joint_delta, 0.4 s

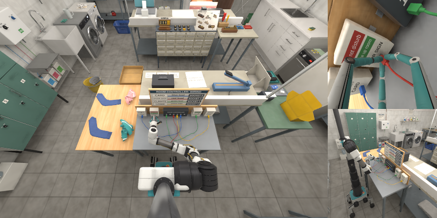R joints 22 8 -73 92 -31 -74 -101, 570 102 910, 82 3 -57, -57 0 -82, 7, tips 0 -4 196, 11 6 198, -12 6 198. Torso joints 511. Base. Head 0 60. Camera 39 -4 2019, 50 0 -87, 0 -100 0

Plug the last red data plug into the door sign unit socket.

R497501497501492501505504t500499500i502502500m498501500
